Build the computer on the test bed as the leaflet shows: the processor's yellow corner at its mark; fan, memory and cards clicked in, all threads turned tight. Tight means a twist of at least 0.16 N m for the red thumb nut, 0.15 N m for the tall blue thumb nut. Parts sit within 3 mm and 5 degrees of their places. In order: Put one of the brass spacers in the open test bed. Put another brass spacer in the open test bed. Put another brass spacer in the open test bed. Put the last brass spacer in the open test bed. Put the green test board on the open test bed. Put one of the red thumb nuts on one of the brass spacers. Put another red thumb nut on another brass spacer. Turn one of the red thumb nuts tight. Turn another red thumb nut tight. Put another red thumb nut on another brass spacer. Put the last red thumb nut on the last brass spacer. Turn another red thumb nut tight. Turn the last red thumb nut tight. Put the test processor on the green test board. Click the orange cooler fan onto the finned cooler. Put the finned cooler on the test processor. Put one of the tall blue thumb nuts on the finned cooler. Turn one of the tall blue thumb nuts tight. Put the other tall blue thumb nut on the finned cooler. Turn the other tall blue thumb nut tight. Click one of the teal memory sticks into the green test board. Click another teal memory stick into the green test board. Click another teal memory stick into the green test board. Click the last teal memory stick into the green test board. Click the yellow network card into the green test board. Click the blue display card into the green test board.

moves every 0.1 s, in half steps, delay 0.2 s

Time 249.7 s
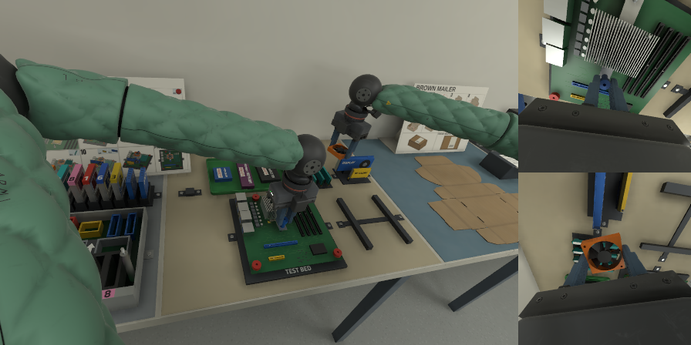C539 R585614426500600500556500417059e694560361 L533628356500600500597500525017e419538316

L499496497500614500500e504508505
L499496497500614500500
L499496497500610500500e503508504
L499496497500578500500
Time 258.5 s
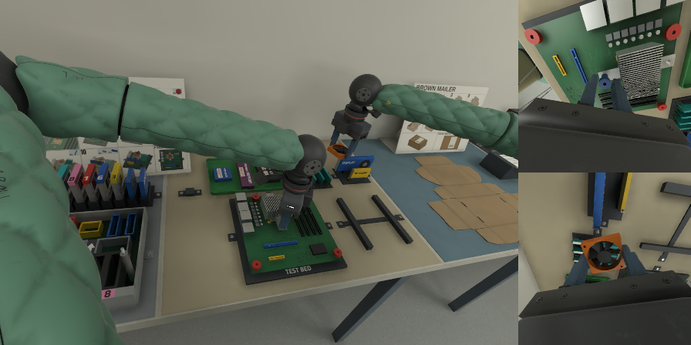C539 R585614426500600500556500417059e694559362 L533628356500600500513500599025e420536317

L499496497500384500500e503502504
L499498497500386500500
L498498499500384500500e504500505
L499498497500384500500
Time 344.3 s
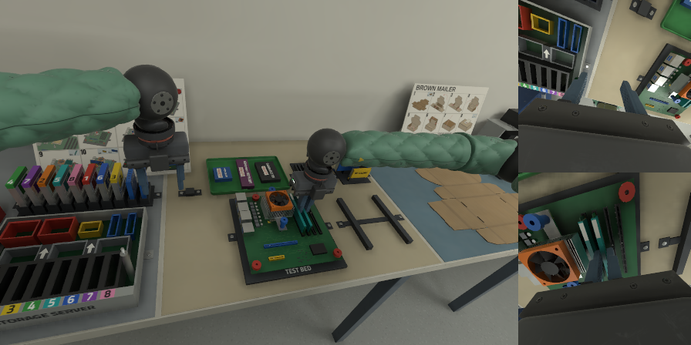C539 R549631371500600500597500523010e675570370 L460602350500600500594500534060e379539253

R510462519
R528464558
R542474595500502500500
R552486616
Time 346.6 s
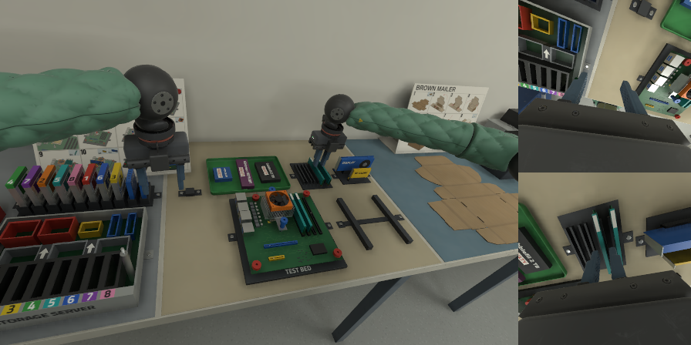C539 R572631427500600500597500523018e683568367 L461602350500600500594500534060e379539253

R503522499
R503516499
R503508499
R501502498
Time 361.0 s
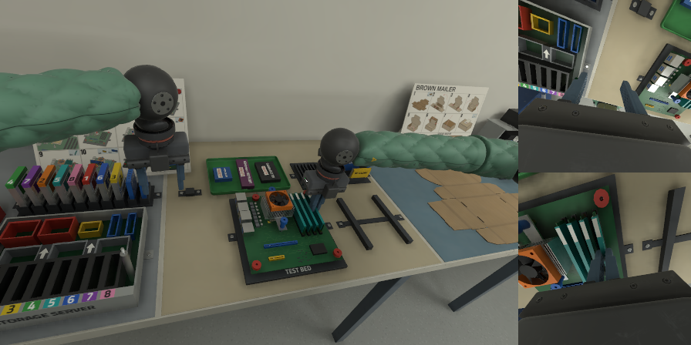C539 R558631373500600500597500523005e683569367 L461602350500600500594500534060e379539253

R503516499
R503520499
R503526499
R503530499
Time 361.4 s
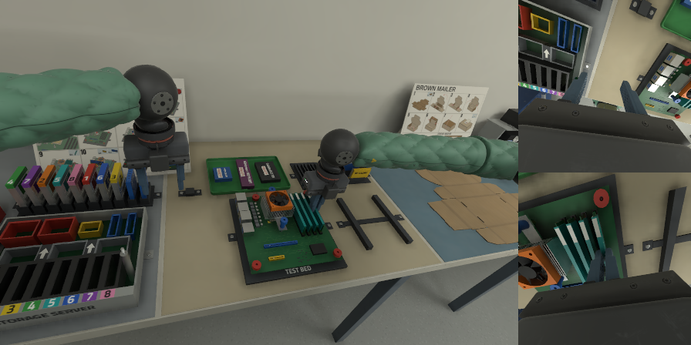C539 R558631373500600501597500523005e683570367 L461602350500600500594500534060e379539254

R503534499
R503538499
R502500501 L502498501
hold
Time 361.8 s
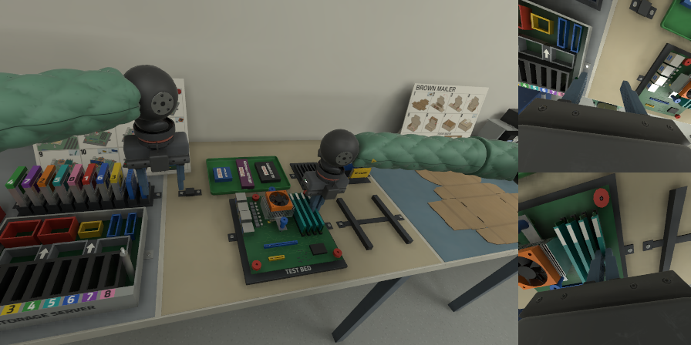C539 R558631373500600501597500523005e683570367 L461602349500600500594500534060e379539254

hold
hold
hold
hold
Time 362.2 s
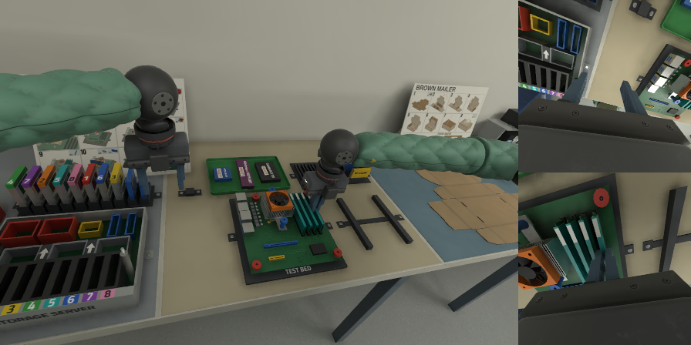C539 R558631373500600500597500523005e683570367 L461602350500600500594500534060e379539254

R503496499
R503494499
R503494499500502500500
hold
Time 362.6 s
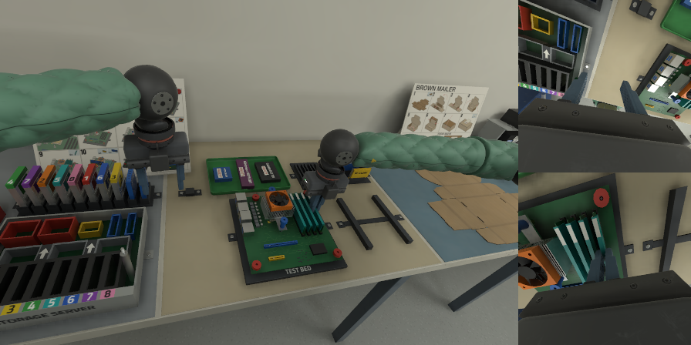C539 R558631373500600500597500523005e683570367 L461602350500600500594500534060e379539254

hold
hold
R503498499500500500500
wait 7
R503498499500500500510
R503496499500500500505
hold
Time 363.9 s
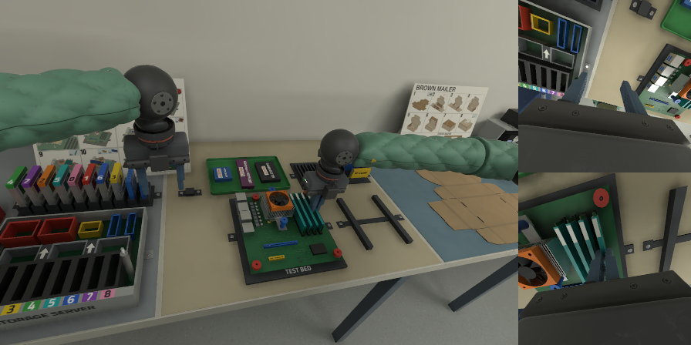C539 R558631373500600500597500523005e683570367 L461602350500600500594500534060e379539253

R501494498
hold
hold
hold
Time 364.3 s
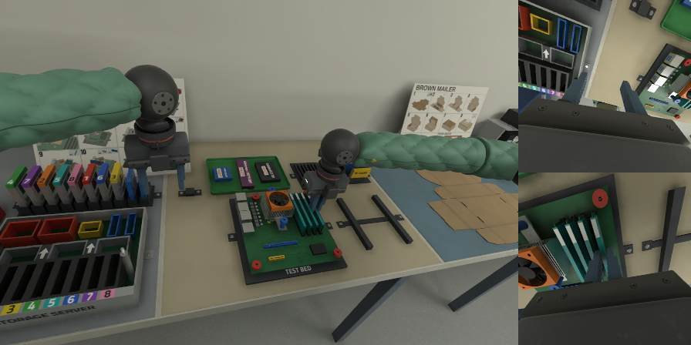C539 R558631373500600500597500523010e684570367 L461602350500600500594500534060e379539253

R503486499500502500500
R504468502500504500500
R522456518500518500500
R551454545500542500500
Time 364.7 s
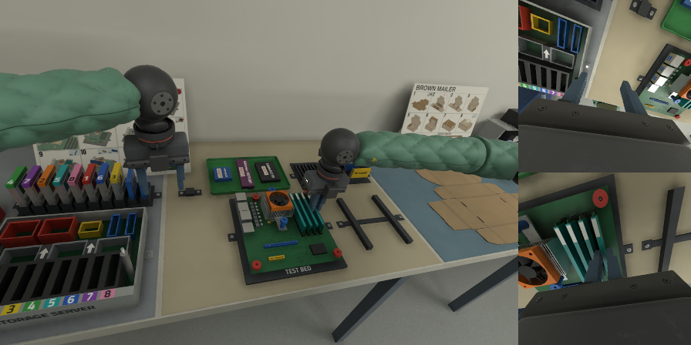C539 R558630373500600500597500523010e684570367 L461602350500600500594500534060e379539253

R577464568500564500500
R594474584499578502512
R598486588500582500500e557494465
R599492591500584500500e549494467
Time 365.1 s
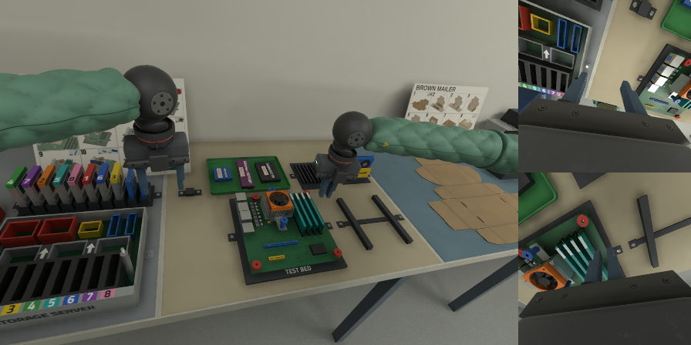C539 R567622381501600500600499495010e692566363 L461602350500600500594500534060e379539254

R598494593500586500500e546498468
R597498590502586501500e537500472
R599498591503586499500
R601502592501586498500
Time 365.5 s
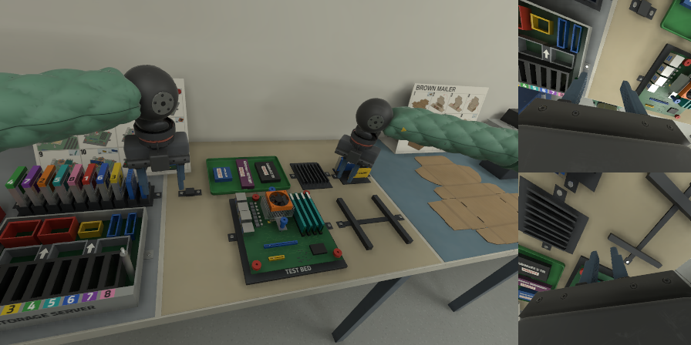C539 R586620401500600499580500440022e704565355 L461602350500600500594500534060e379539253

R590506582500576500500
R572516565500562500500
R544520541501540498500
R523520521501522498500
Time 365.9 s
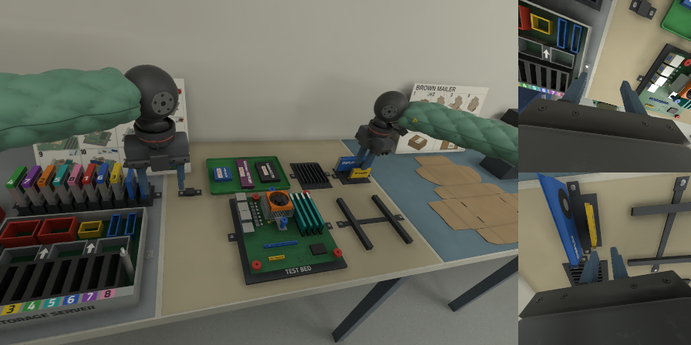C539 R606621420499600499531499405022e712565349 L461602350500600500594500534060e379539253

R508514506
hold
hold
hold
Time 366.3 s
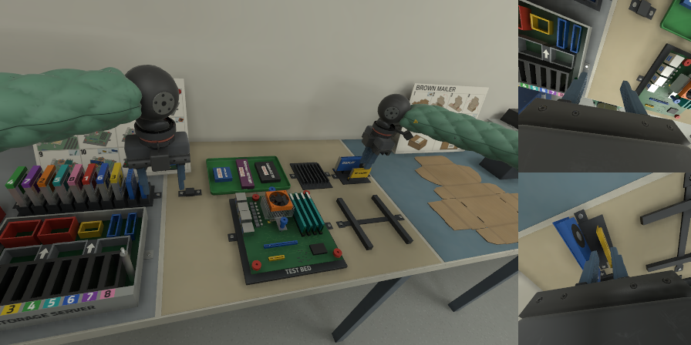C539 R613625426500600499512499401022e713567348 L461602350500600500594500534060e379539253

hold
hold
R498498499
hold
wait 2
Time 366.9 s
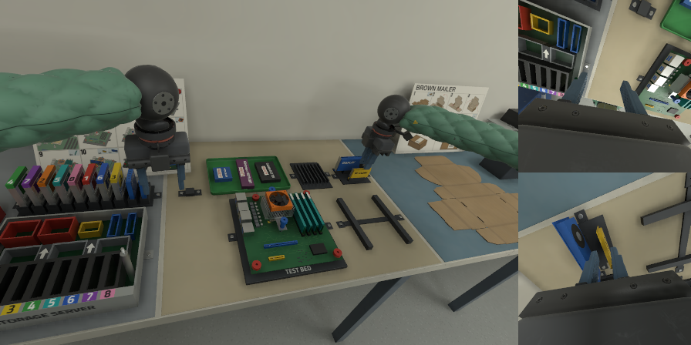C539 R612626426500600499512500401022e713567348 L461602350500600500594500534060e379539253

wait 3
R497506494502490501500
R494518490502480501500
R495526493500482500500
R497528496
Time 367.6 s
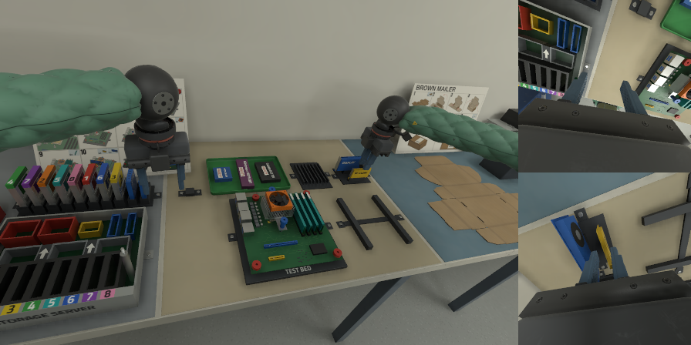C539 R612627425500600500517500401022e713567348 L461602350500600500594500534060e379539253

R499520497
R501512498
R501504498
hold
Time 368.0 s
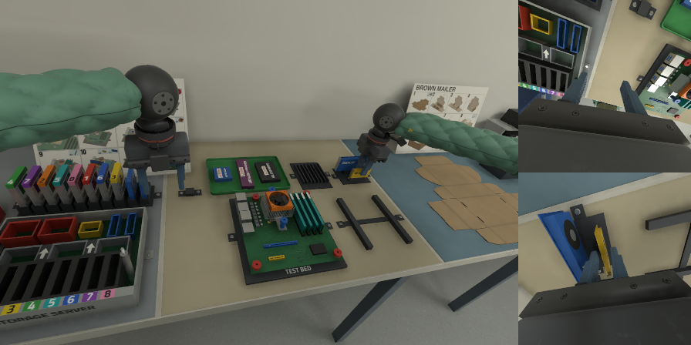C539 R611632425500600500523500403022e712569349 L461602350500600500594500534060e379539253

R499496497500500500478
hold
hold
R501498498
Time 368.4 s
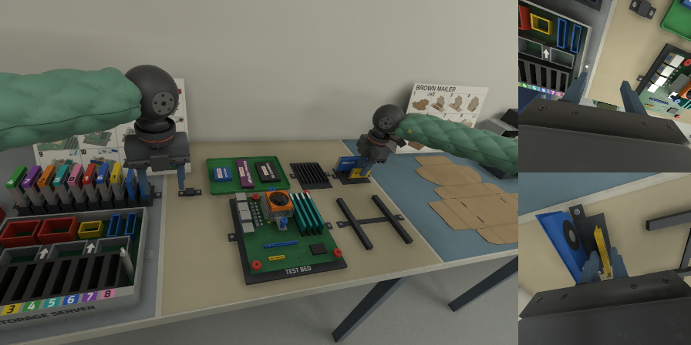C539 R611633425500600500523500403020e712570348 L461602350500600500594500534060e379539253

hold
hold
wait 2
R502478496
R498458495e491486509
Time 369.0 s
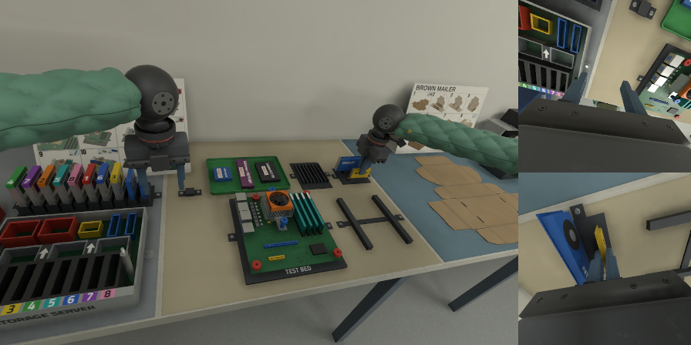C539 R611633425500600500523500403006e712570348 L461602350500600500594500534060e379539253

R487434482e490474510
R472420467
R453424448
R436442429
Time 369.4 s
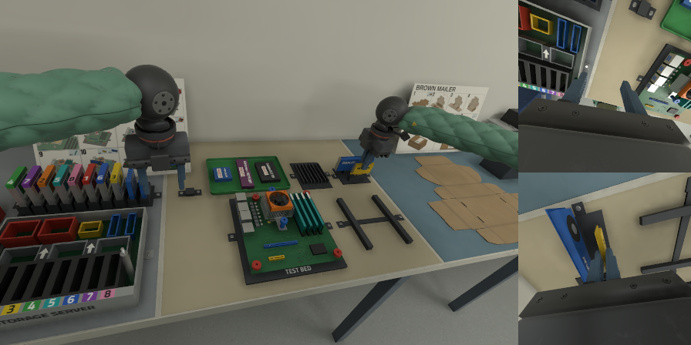C539 R610624423500600500523500403006e712566348 L461602350500600500594500534060e379539253

R426466418
R418474411
R416484408e458498532
R415490405e452498535
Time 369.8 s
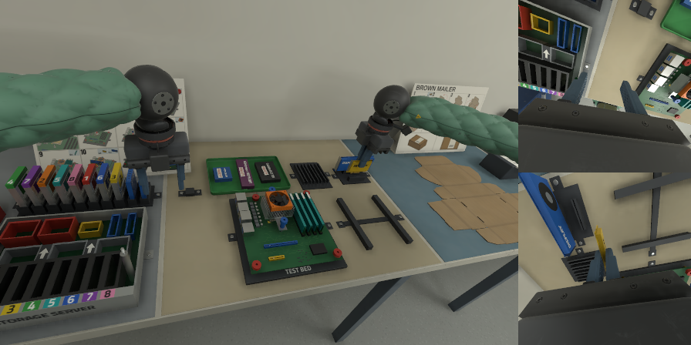C539 R596614408500600500522500403006e710563351 L461602350500600500594500534060e379539253

R413494404e449500536
R413498404e443506540
R414496407e437502541
R416502406
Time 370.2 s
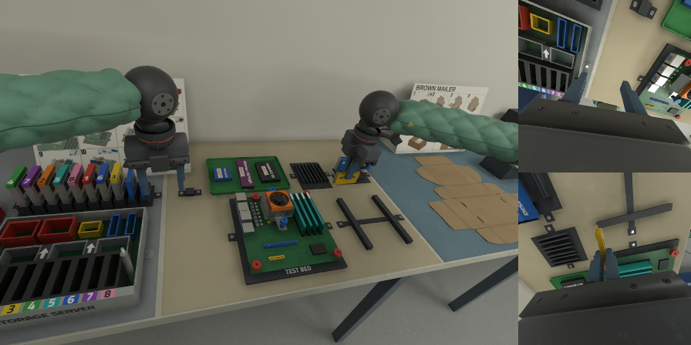C539 R578612389500600500523500403006e702562356 L461602350500600500594500534060e379539253

R415494405
R416496406
R418498407
R415498405
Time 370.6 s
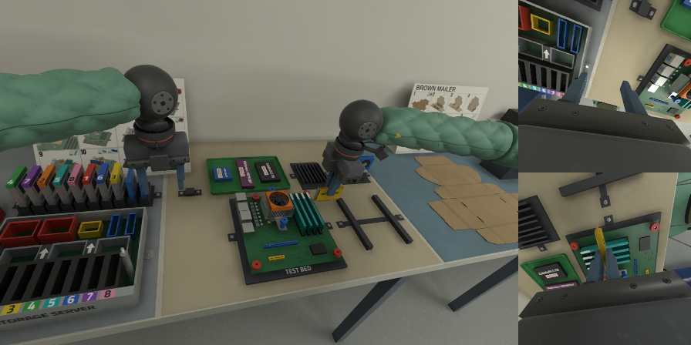C539 R561612369500600500522500403006e688562365 L461602350500600500594500534060e379539253

R416498406e395504539
R418500407e393502536
R421510410e393508531
R426526413
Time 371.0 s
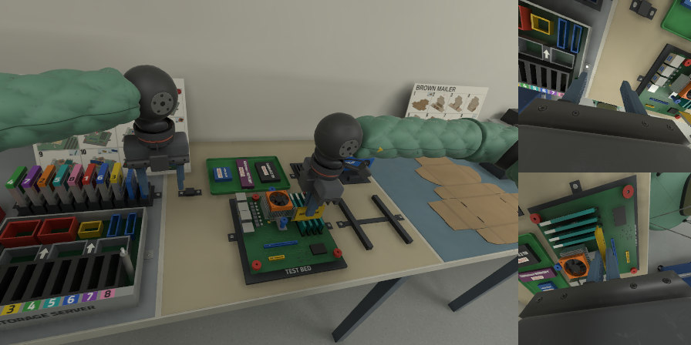C539 R543612350500600500522500403006e669563373 L460602350500600500594500534060e379539253

R447536438
R471544464
R490538485
R500528496
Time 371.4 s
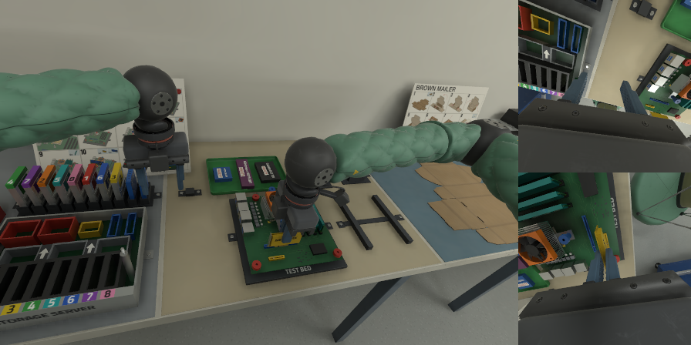C539 R530618335500600500523500403006e648565378 L460602350500600500594500534060e379538254

R503512499
hold
hold
R501498498
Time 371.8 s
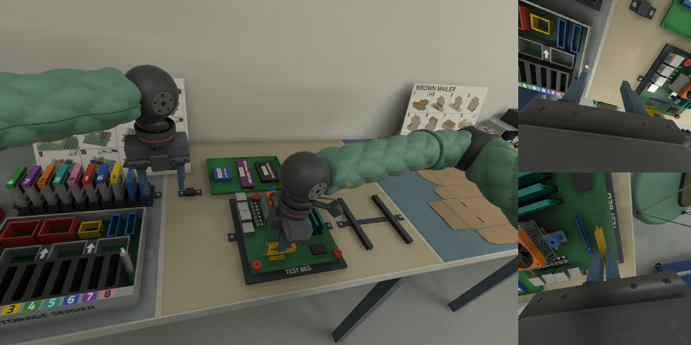C539 R529624334500600500523500403006e646570378 L461602350500600500594500534060e379538254

hold
hold
R504496500
R505498498
R505498498
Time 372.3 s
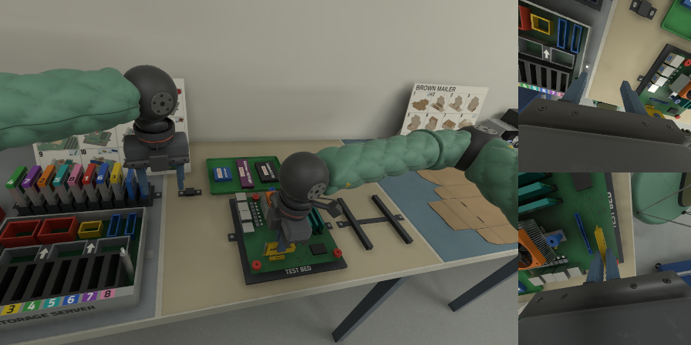C539 R529624334500600500523500403006e646570378 L460602350500600500594500534060e379538254

hold
hold
hold
hold
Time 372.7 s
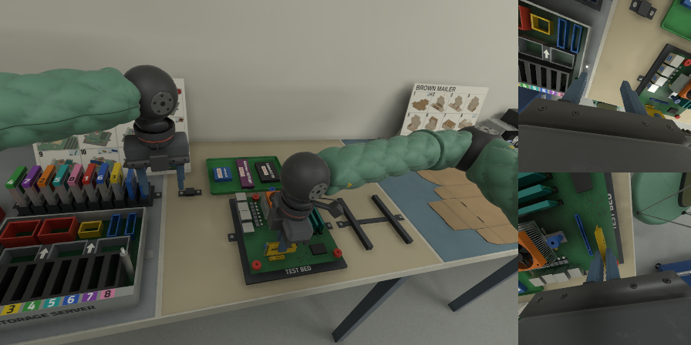C539 R529624334500600500523500403006e647570378 L461602350500600500594500534060e379538254

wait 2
R501498498
R502502496
R502504496
R502506496
R501506498
R501508498
R503510499
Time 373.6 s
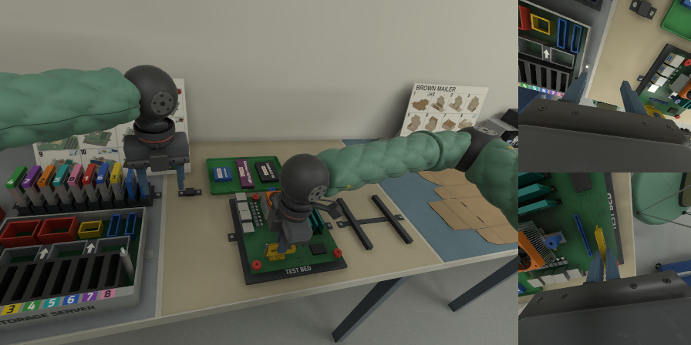C539 R529625334500600500523500403006e647570378 L461602350500600500594500534060e379538254

R504510497
R501510498
R501512498
R501518498
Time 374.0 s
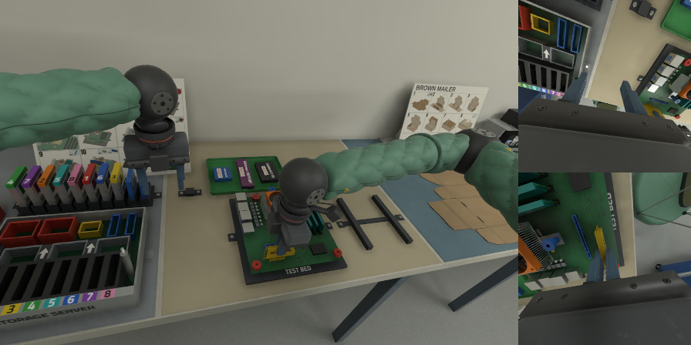C539 R529627334500600500523500403006e647572378 L461602350500600500594500534060e379538254

R501522498
R501528498
R501530498
R502498501
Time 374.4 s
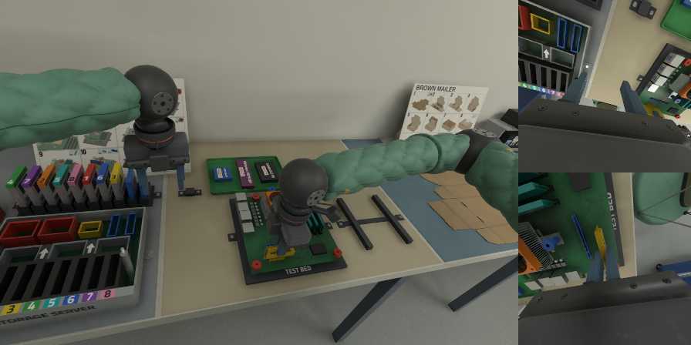C539 R529627334500600500523500403006e646572378 L461602350500600500594500534060e379538254

R500498500
hold
L504494497
hold
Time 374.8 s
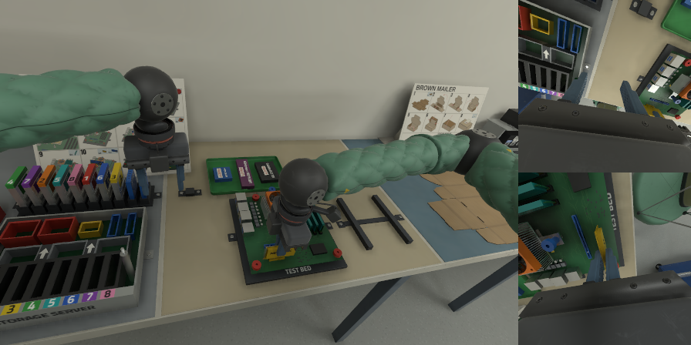C539 R529627334500600500523500403006e647572378 L460603350500600500594500534060e379539254

hold
R500496500
R500494500
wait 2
R503498499
hold
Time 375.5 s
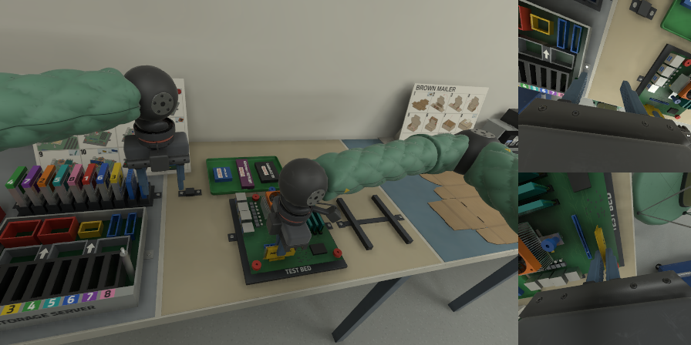C539 R529627334500600500523500403006e647572378 L461602350500600500594500534060e379538254

hold
hold
R501498498500500500510
R501498498500500500508
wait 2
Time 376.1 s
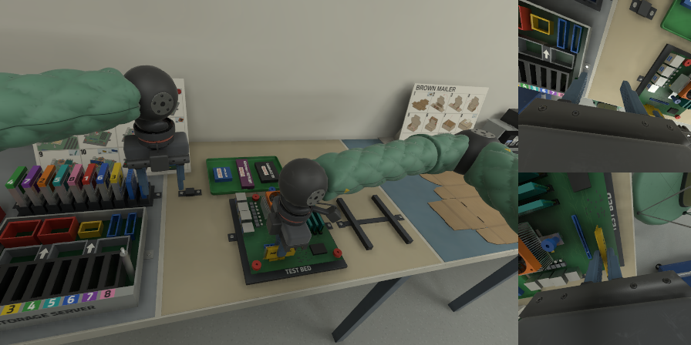C539 R529627334500600500523500403016e647572378 L461602350500600500594500534060e379538254

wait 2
R503490499
R503472499
R507454508
R525446529
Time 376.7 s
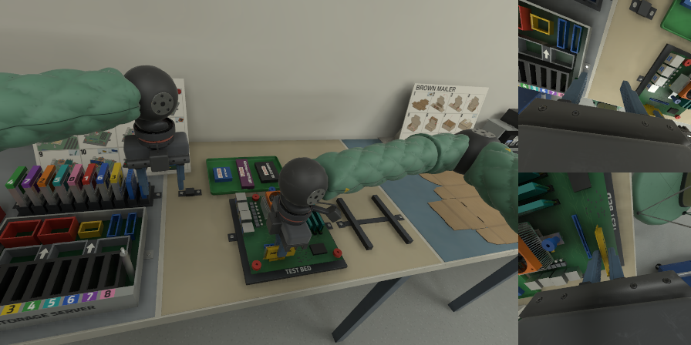C539 R529626334500600500523500403014e647572378 L461602350500600500594500534060e379538254

R546448554
R564464575
R573476589502500501515
R577486593
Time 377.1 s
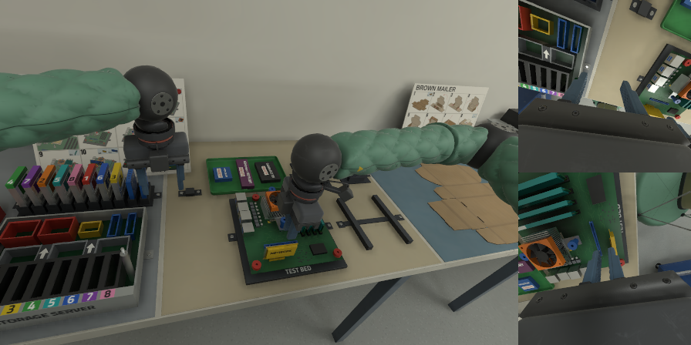C539 R535617342500600500523500403014e654566377 L461602350500600500594500534060e379538254

R578492596501502498500e584492470
R579496599e585494468
R578496596e576496468
R579496594
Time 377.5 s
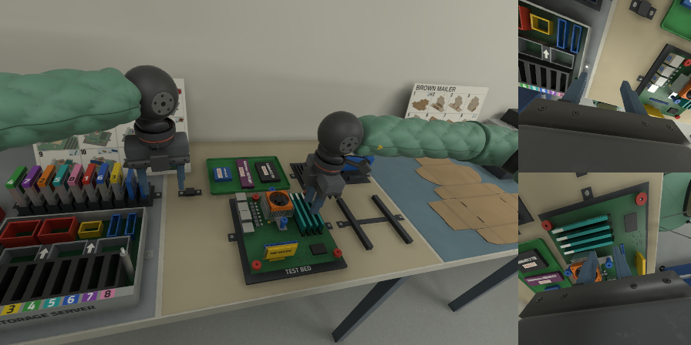C539 R550614362500600500522500402029e674564371 L461602350500600500594500534060e379538254

R576496595
R578496596
R578498596502502501500
R580498597e544500473
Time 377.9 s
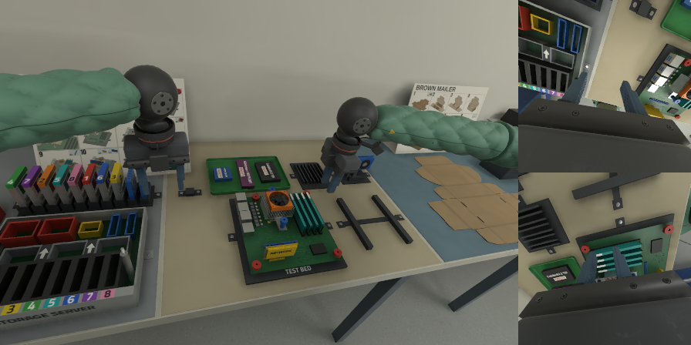C539 R566614382500600500522500402029e689563364 L461602350500600500594500534060e379539253

R582498598e535500478
R578496596e525498484
R576500595e515504490
R577494598e511500492
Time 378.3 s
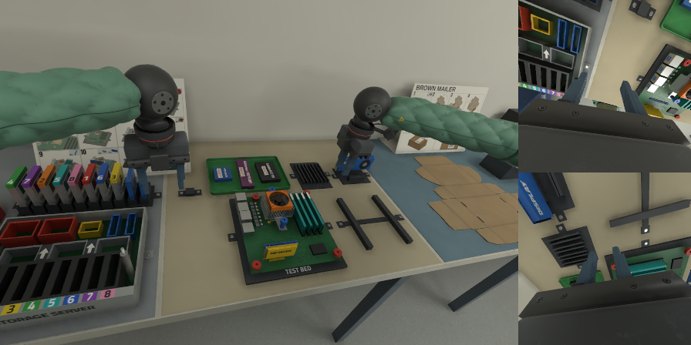C539 R582614402500600500521500402029e700562358 L461602350500600500594500534060e379538254

R578498596501502498500e507504495
R578502596e500504500
R571508588e496502503
R556518569e493508505
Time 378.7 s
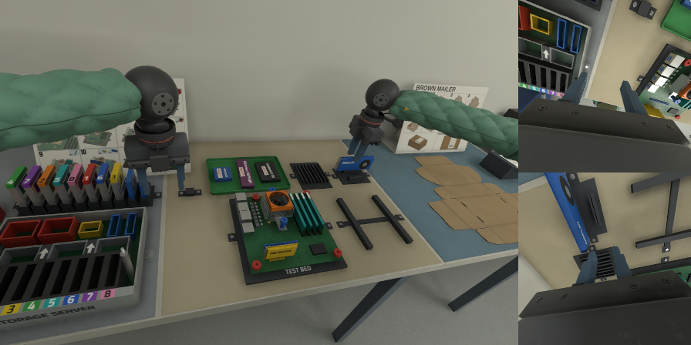C539 R598614423500600500520500402029e704562355 L461602350500600500594500534060e379539254

R539526546
R520526522
R507518508502500501500
R500508500
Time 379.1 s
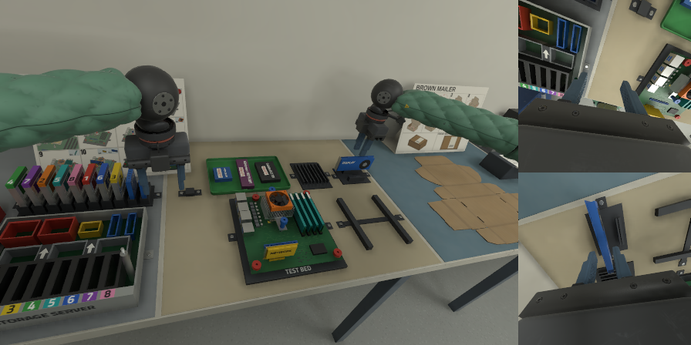C539 R608619436500600500520500402029e705563354 L461602350500600500594500534060e379539253

hold
hold
hold
hold
hold
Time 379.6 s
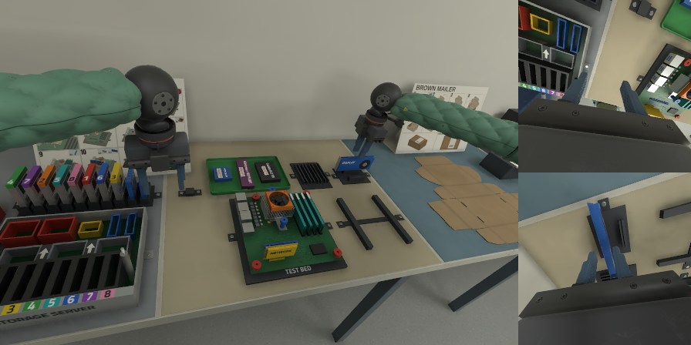C539 R608621437500600500520500402029e705564354 L461602350500600500594500534060e379539253

R499496497
hold
R499496497
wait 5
R502510496500496500500
R503524495500494500500
R503532495
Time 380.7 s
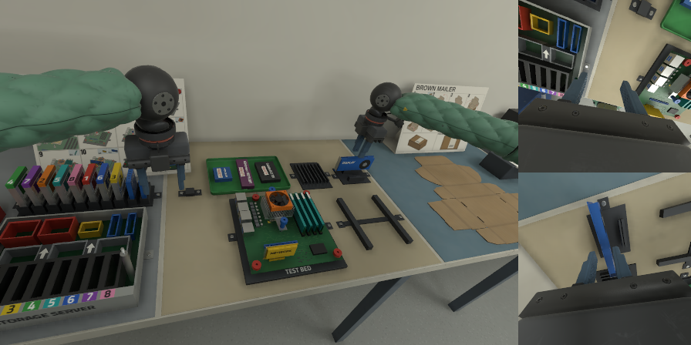C539 R608621437500600500520500402029e705564354 L461602350500600500594500534060e379539253

R501530498500498500500
R501522498
R501512498
hold
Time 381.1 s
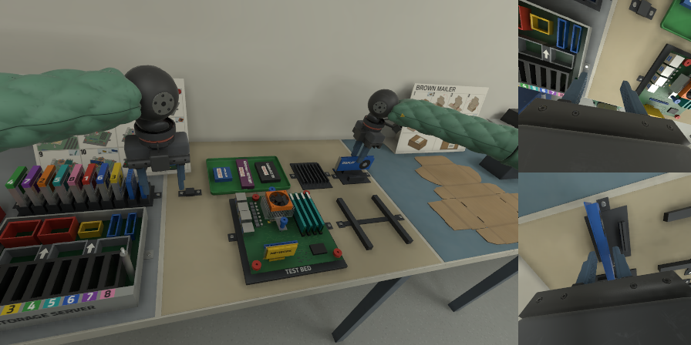C539 R608627436500600500523500403029e705567354 L461602350500600500594500534060e379539253

R501500498
R501498498500500500479
hold
hold
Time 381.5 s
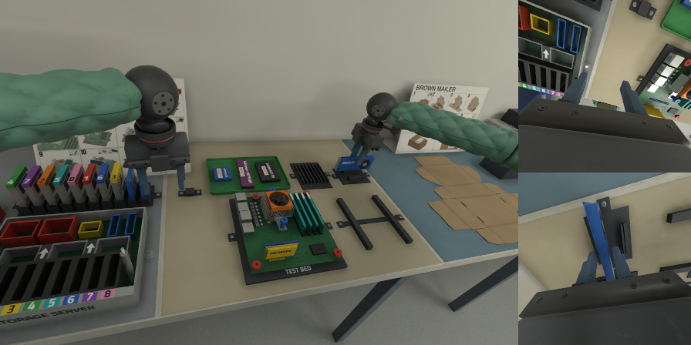C539 R608629436500600500523500403029e705568354 L461602350500600500594500534060e379539253

hold
hold
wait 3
R499478497
R500456496
